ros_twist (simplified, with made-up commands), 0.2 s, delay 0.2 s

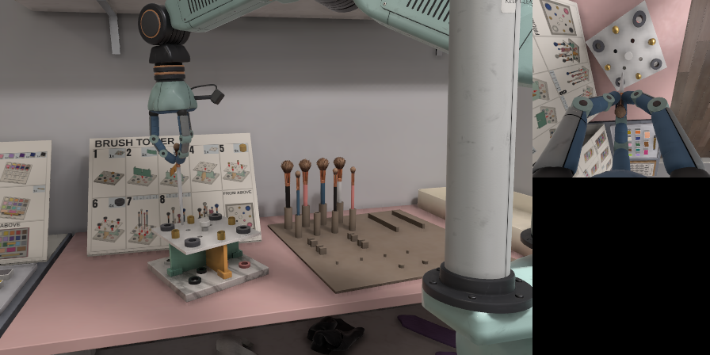R 468 472 249, 2 -3 -100, -83 56 -4, 3, tips 0 -10 146, 8 5 146, -9 5 146. Base. Camera -365 461 369, 96 -20 -20, -21 -98 -2

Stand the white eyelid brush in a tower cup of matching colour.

twist: {linear: {x: -0.003, y: -0.007, z: -0.085}, angular: {x: 0.00, y: 0.00, z: 0.00}}
gripper: {position: 0.000}
thumb: {thumb_x: 0.000, thumb_y: 0.000, thumb_z: 0.000}
index: {index_x: 0.000, index_y: 0.000, index_z: 0.000}
middle: {middle_x: 0.000, middle_y: 0.000, middle_z: 0.000}
cmd_vel: {linear: {x: 0.000, y: 0.000}, angular: {z: 0.00}}
